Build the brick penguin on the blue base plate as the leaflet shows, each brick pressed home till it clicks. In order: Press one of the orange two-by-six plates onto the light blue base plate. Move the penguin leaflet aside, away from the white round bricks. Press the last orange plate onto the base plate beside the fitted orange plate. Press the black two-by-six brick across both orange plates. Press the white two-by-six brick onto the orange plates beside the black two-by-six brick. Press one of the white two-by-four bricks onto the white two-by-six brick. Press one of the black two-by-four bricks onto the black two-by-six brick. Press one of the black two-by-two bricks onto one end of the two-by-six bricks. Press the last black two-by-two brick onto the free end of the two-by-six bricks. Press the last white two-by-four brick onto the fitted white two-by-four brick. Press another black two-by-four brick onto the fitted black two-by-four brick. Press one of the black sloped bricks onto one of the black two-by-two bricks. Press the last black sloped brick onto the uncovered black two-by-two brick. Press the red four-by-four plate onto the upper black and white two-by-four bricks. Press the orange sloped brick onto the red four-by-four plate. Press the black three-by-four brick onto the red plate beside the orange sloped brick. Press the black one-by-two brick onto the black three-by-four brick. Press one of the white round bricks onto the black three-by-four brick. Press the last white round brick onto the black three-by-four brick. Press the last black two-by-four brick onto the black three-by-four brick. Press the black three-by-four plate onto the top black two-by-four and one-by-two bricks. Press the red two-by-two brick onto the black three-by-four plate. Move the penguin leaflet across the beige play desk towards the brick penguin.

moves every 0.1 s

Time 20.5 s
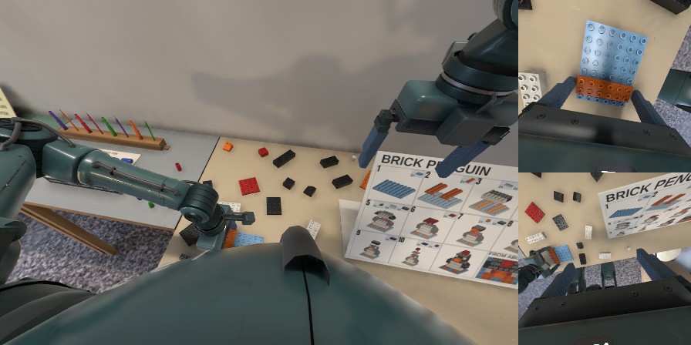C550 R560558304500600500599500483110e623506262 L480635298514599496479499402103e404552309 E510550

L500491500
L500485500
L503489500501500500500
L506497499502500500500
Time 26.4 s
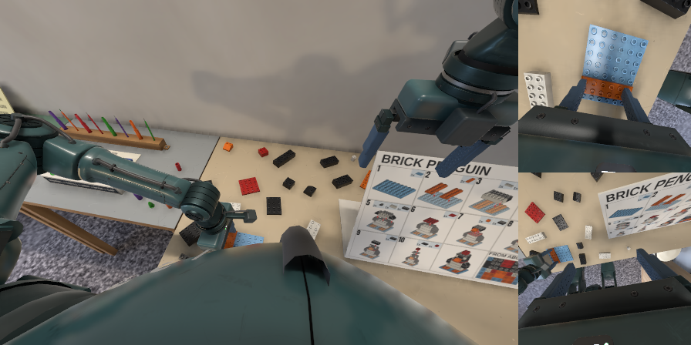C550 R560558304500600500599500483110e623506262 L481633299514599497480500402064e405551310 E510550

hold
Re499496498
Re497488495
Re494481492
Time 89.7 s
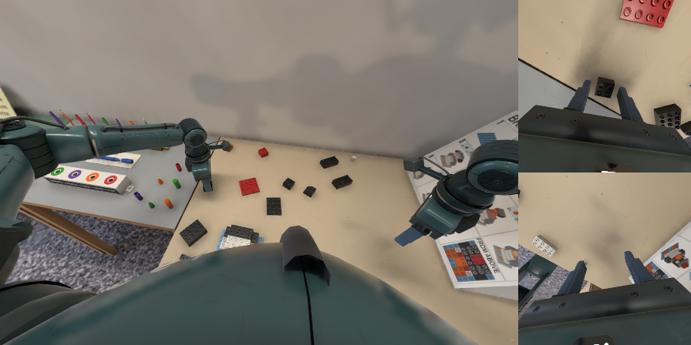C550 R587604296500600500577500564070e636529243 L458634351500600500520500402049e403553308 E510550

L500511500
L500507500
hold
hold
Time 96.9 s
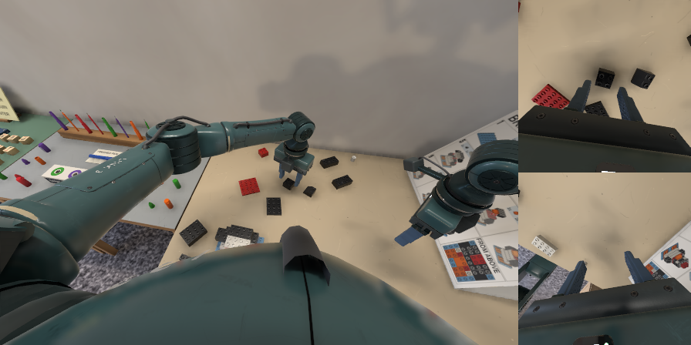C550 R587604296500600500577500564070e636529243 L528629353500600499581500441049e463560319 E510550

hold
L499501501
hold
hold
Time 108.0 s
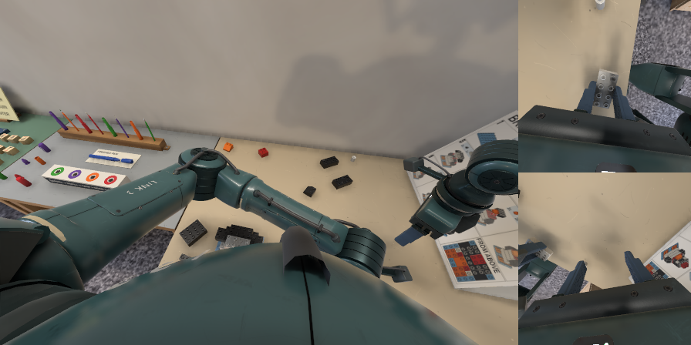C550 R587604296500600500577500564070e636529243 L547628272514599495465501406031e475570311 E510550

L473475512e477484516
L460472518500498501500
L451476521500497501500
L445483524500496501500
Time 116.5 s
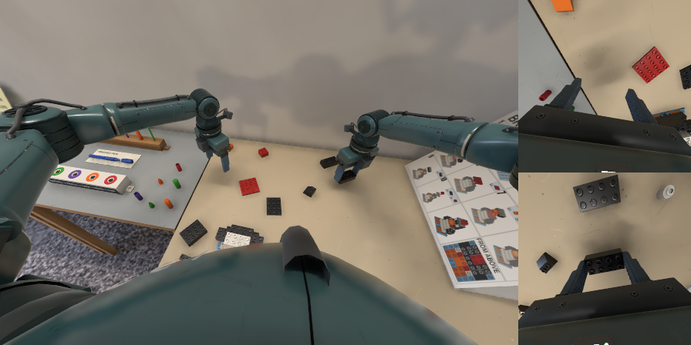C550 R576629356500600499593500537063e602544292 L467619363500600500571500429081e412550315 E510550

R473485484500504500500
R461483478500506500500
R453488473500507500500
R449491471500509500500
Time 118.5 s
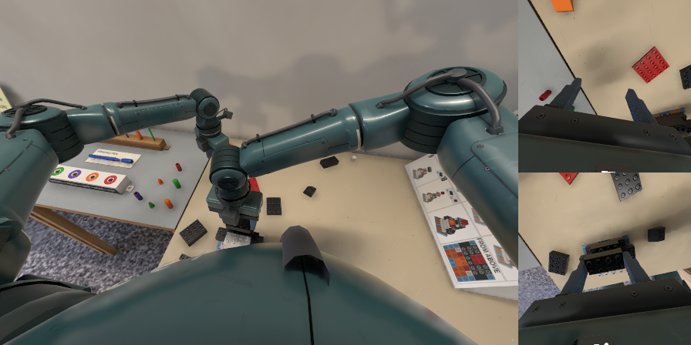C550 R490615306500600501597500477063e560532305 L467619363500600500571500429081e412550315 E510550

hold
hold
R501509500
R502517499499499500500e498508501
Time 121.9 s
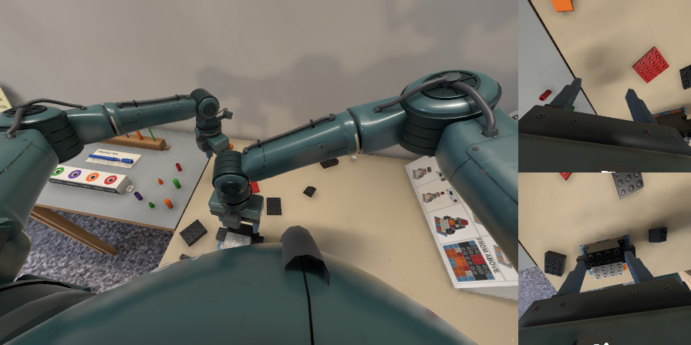C550 R490618305500600500598500478071e559533305 L467619363500600500571500429081e412550315 E510550

R500500501500500500467
hold
hold
hold
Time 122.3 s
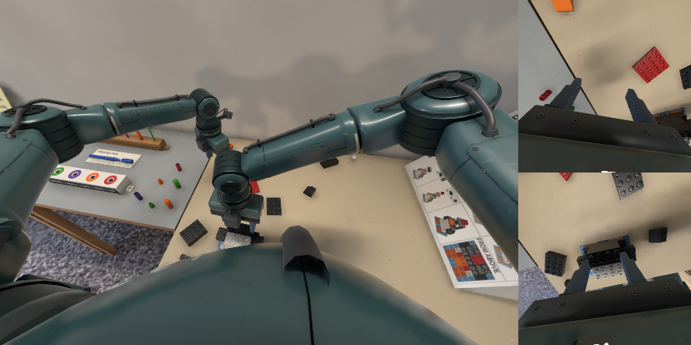C550 R490618305500600500598500478050e559533305 L467619363500600500571500429081e412550315 E510550

hold
hold
R500501500
R500505499
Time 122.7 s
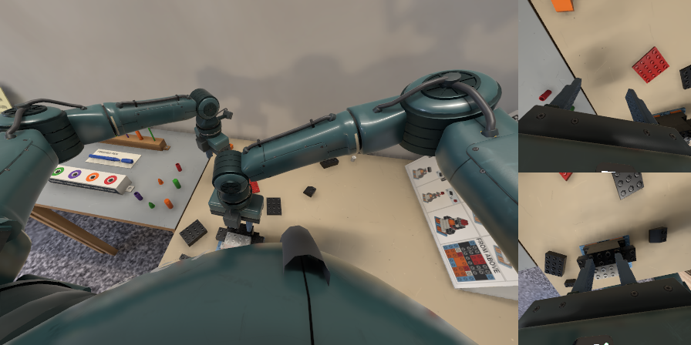C550 R490618305500600500598500478038e559533305 L467619363500600500571500429081e412550315 E510550

R501510499499500500500
R500514500
R500516500
R500517500
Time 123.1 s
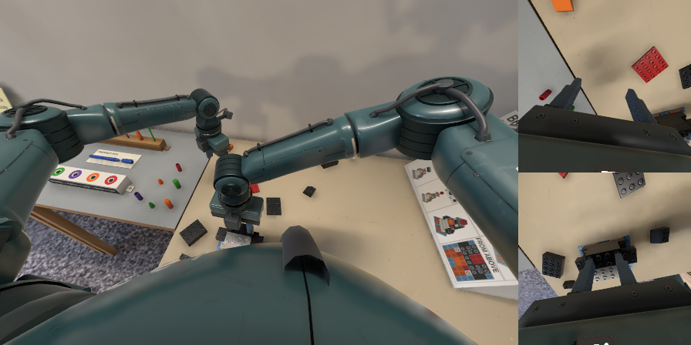C550 R490620306500600499598500478038e559535306 L467619363500600500571500429081e412550315 E510550

R500516500
R500511500
R500505500
R500504500
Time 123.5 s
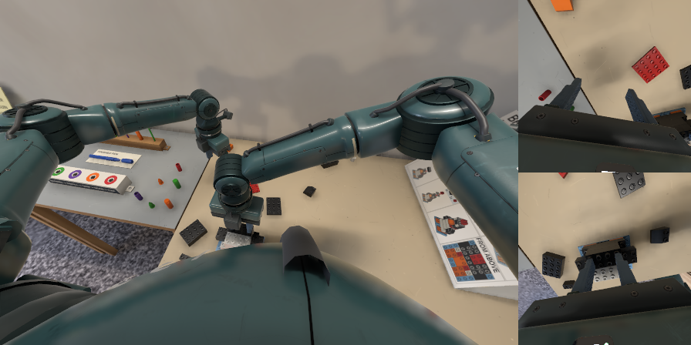C550 R490620305500600499598500478038e559535305 L467619363500600500571500429081e412550315 E510550

hold
hold
hold
R500492500
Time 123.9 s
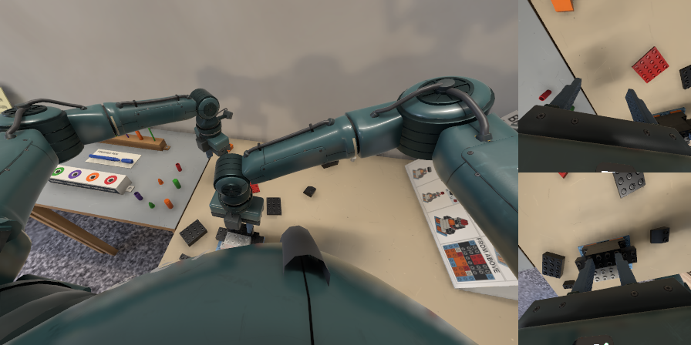C550 R490620305500600499598500478038e559535305 L467619363500600500571500429081e412550315 E510550

R502481500500498500500
R513475498501490500500
R526478494502479500511e526478497
R534487493503468500500e532481496
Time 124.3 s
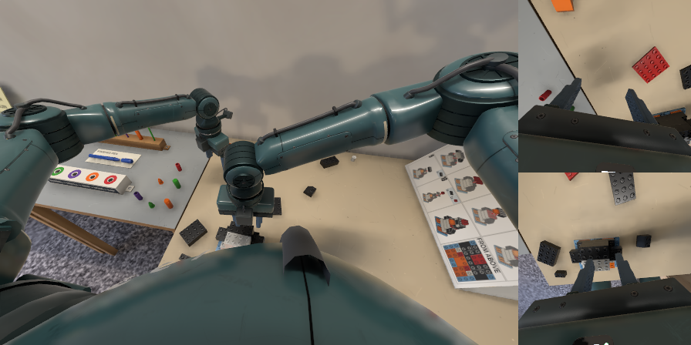C550 R498610304500600501600500500044e566528305 L467619363500600500571500429081e412550315 E510550

R536496493504461500500e534487494
R534501493504459500500e533492493
R532504493503458501500e533495491
R529508494503458501500
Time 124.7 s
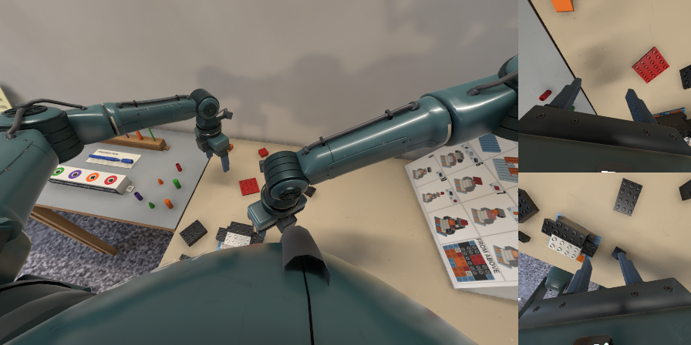C550 R510611301496600506586500550049e581524302 L467619363500600500571500429081e412550315 E510550

R527516494503458501500
R522526495502458502500
R517533496502460503500e516513495
R512535497502469503500
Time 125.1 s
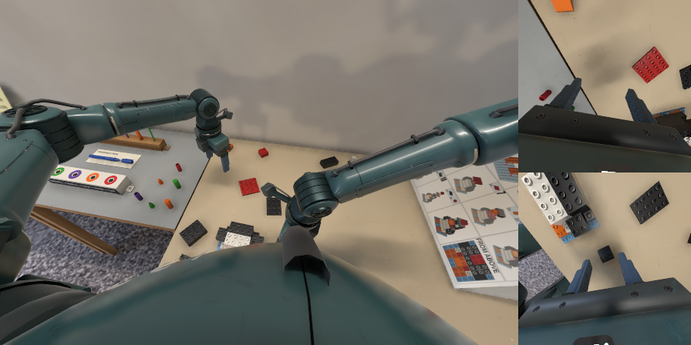C550 R520623299488599505537500593049e591528298 L467619363500600500571500429081e412550315 E510550

R507532498501479502500
R504520499500490500500
hold
hold
hold
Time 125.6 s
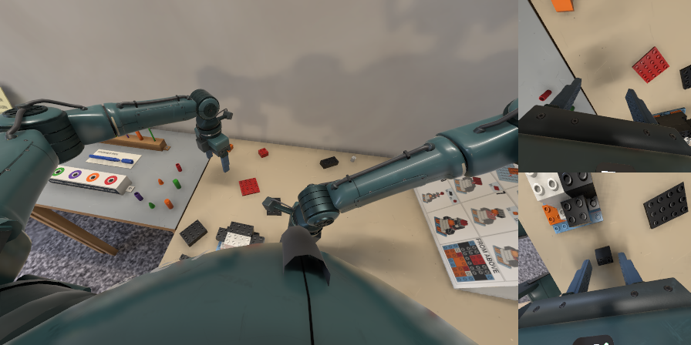C550 R522630298487599504524500597049e591533298 L467619363500600500571500429081e412550315 E510550

R500505499500498500500
R500510499500496500500
R500514499500496500500
R500514500
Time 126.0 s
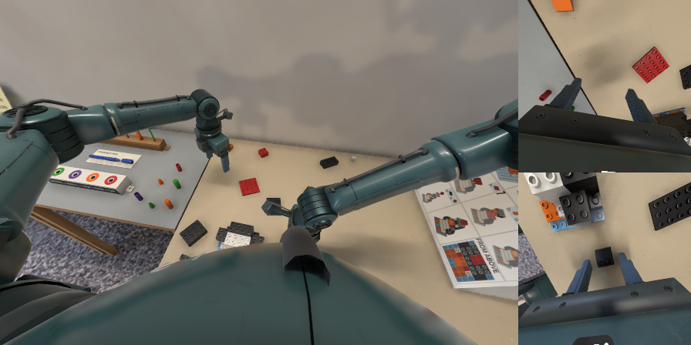C550 R522633298487599503520500598049e591535299 L467619363500600500571500429081e412550315 E510550

R500511500
R500506500
R500503500
hold
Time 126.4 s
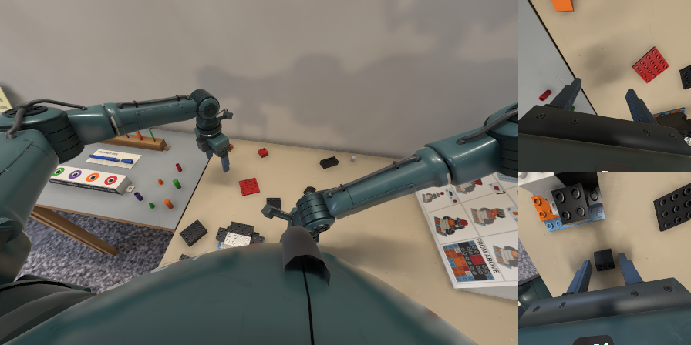C550 R522636298487599503520500598049e590538299 L467619363500600500571500429081e412550315 E510550

hold
R500500500500500500460
R500500500500500500460
R500500500500500500460
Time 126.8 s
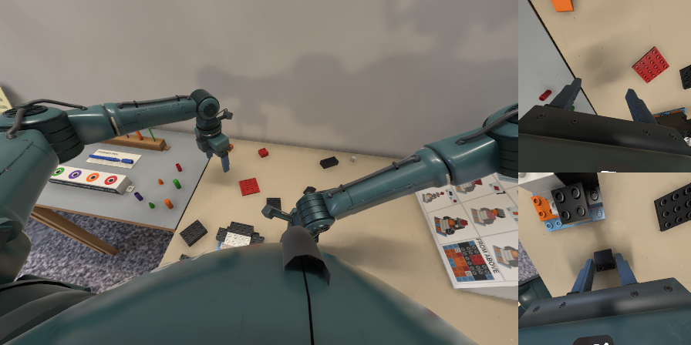C550 R522637298487599503520500598038e590538299 L467619363500600500571500429081e412550315 E510550

R500500500500500500462
hold
hold
R500499500
R500495500
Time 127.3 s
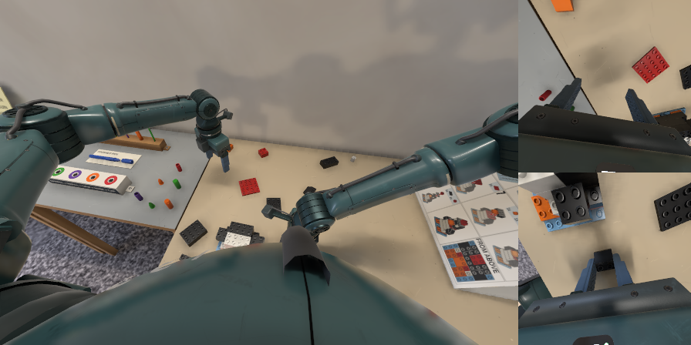C550 R522636298487599503520500598031e590538299 L467619363500600500571500429081e412550315 E510550

R500489500
R500483500
R500481500
R500487500
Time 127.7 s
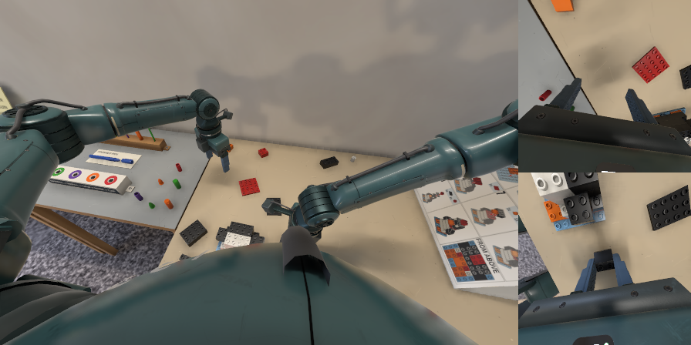C550 R522630298487599503520500598031e592534298 L467619363500600500571500429081e412550315 E510550

hold
hold
hold
R491484501
R480468503e487478504
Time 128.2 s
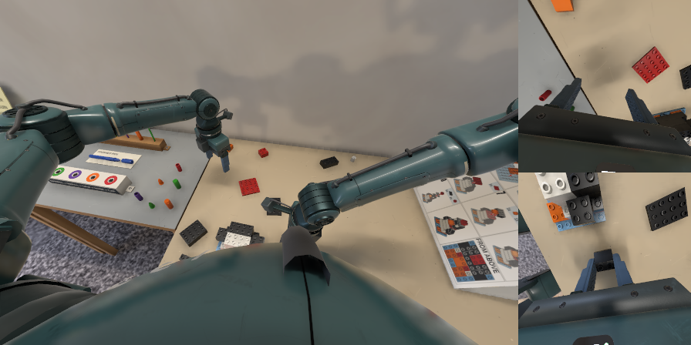C550 R522629298487599503520500598031e591531298 L467619363500600500571500429081e412550315 E510550

R467462505500501500500e475475507
R457465505499501499500
R448475506
R443486507500500500500
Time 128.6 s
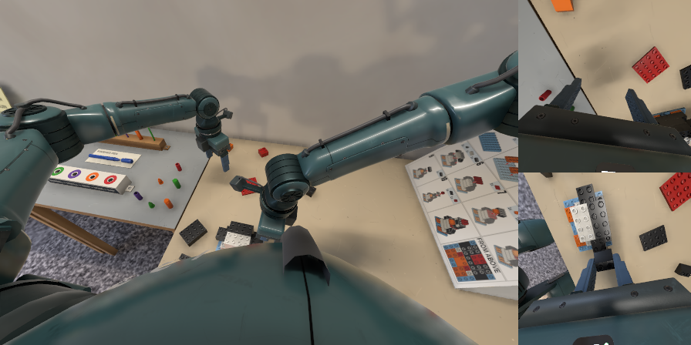C550 R507613300488599503521500598031e577523302 L467619363500600500571500429081e412550315 E510550

R441494508
R443497508500501501500e450508505
R456506506e459509502
R473515504
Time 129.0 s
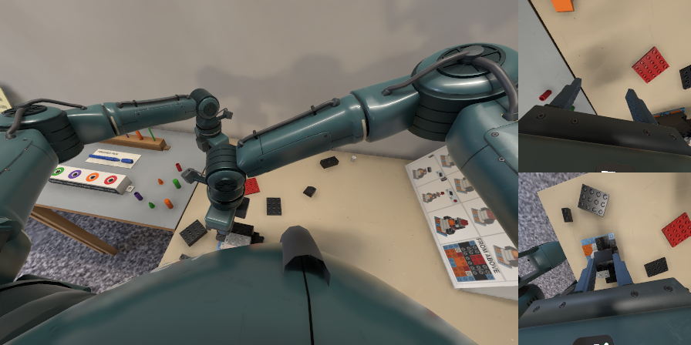C550 R481612303488599502522500598031e557527305 L467619363500600500571500429081e412550315 E510550

R489515502
R498508501
R500503500
hold
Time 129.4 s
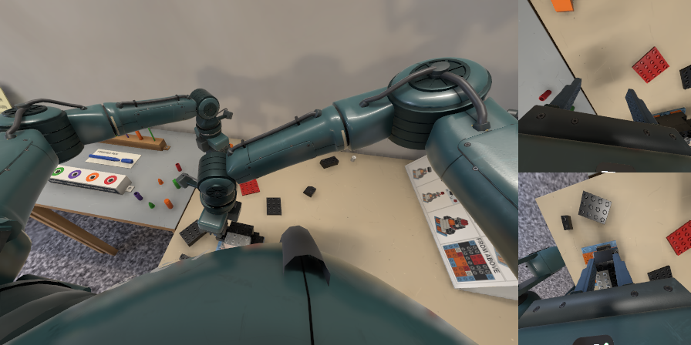C550 R478616304487599503522500598031e553530305 L467619363500600500571500429081e412550315 E510550

hold
hold
R500508501
R500516501
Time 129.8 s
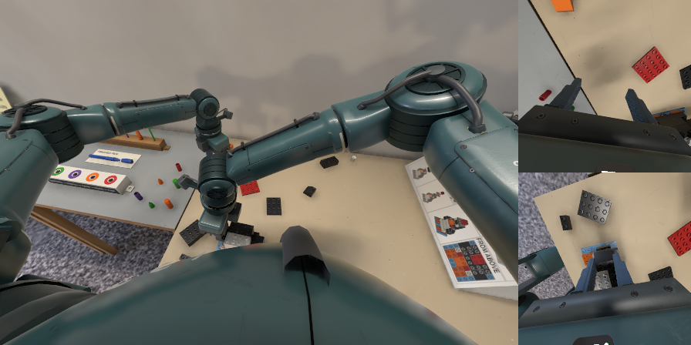C550 R478618304487599502522500598031e553531305 L467619363500600500571500429081e412550315 E510550

R501517500
R502512499500500499500
R501508499
R500506500
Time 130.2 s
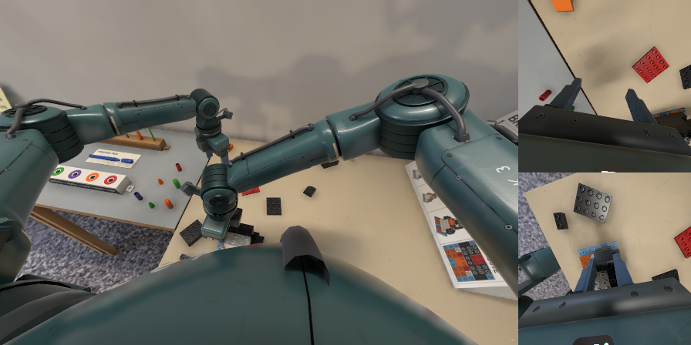C550 R478623304488599502522500598031e552534305 L467619363500600500571500429081e412550315 E510550

hold
hold
hold
R500506500
R499509501501500501500
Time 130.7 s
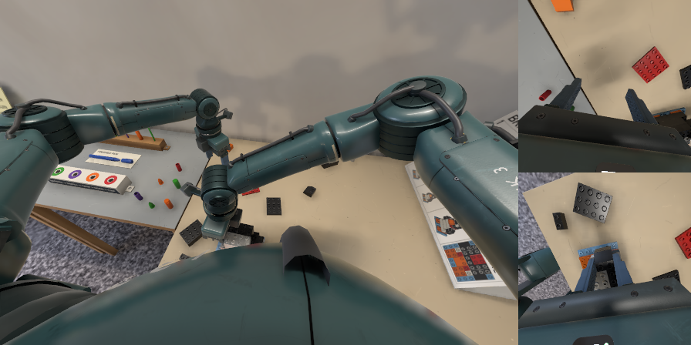C550 R478623304488599502522500598031e552535305 L467619363500600500571500429081e412550315 E510550

R499509501
hold
R500505501
R500503501
hold
